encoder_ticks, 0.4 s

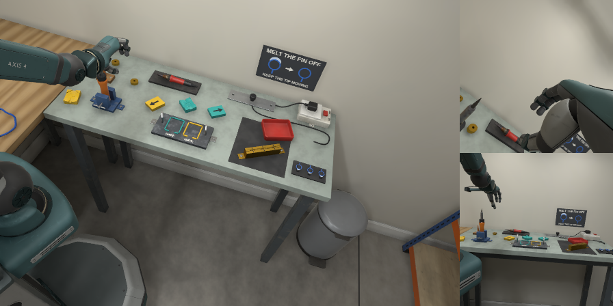R joints -15 -11 142 -20 -1, 509 137 235, 52 13 -85, 81 23 53, 45, tips 15 17 124, 24 77 125, 6 77 125. Torso joints 533. Base. Camera 23 -530 860, 55 27 -79, 59 -79 14
1876,1921,3667,1817,2041,45,15,17,124,24,77,125,6,77,125,533,0,0,2048

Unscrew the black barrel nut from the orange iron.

1804,1920,3648,1861,2048,45,15,17,124,24,77,125,6,77,125,533,0,0,2048
